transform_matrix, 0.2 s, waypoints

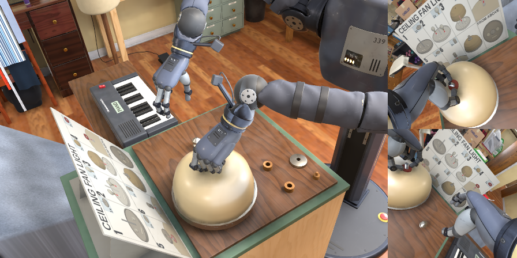R 540 -323 185, 0 0 -100, 100 0 0, 70, tips 15 4 124, 24 89 126, 6 89 125, -10 40 66, -21 39 59. L 617 -131 138, -11 -8 -99, -96 26 8, 13, tips 18 -27 107, 18 -64 108, 6 -45 63, -10 -43 56, -22 -42 51. Camera 1018 266 778, -49 -55 -67, -68 73 -9
right matrix: 0.003 1.000 -0.001 0.540 1.000 -0.003 0.005 -0.323 0.005 -0.001 -1.000 0.185; gripper: 0.070; thumb: 0.015 0.004 0.124; index: 0.024 0.089 0.126; middle: 0.006 0.089 0.125; ring: -0.010 0.040 0.066; little: -0.021 0.039 0.059
left matrix: -0.252 -0.962 -0.107 0.617 -0.962 0.261 -0.080 -0.131 0.105 0.083 -0.991 0.138; gripper: 0.013; thumb: 0.018 -0.027 0.107; index: 0.018 -0.064 0.108; middle: 0.006 -0.045 0.063; ring: -0.010 -0.043 0.056; little: -0.022 -0.042 0.051

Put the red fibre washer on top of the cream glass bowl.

right middle: 0.006 0.090 0.125; ring: -0.010 0.041 0.066; little: -0.021 0.040 0.059
left matrix: -0.251 -0.962 -0.107 0.617 -0.962 0.260 -0.080 -0.131 0.105 0.083 -0.991 0.136; gripper: 0.000; thumb: 0.018 -0.033 0.104; index: 0.019 -0.057 0.105
